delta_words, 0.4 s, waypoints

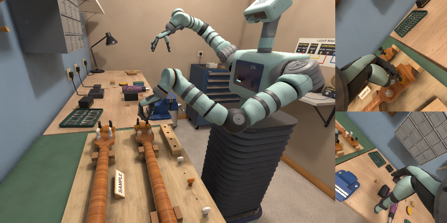R -34 64 1005, 0 100 0, -96 0 -27, 81, tips 13 -10 103, 18 89 104, 3 90 105. L -74 319 613, 0 100 0, 97 0 25, 2, tips 13 -30 104, 22 -44 105, 7 -46 105. Base. Camera 423, 2 42 91, 100 -6 0

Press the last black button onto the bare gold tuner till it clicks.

R right 0 tipaway 0 L left 3 down 16 near 2 tipaway 0 close 2t503473487i494513494m498512493 B500500500
